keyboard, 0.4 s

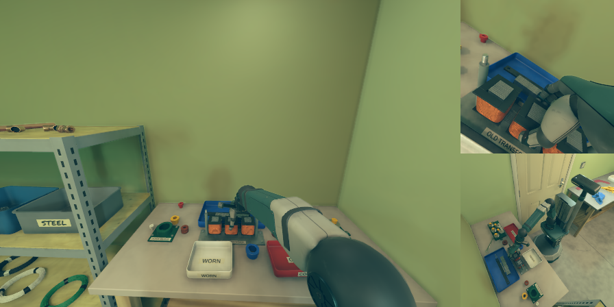R 4 480 588, -22 98 1, 3 0 100, 52, tips 15 13 124, 21 81 125, 4 81 125. Camera 1424, 0 26 96, 100 0 0

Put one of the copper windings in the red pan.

> r33 w1 x15 thumb 0 2 0 index -1 -2 0 middle 0 -2 0
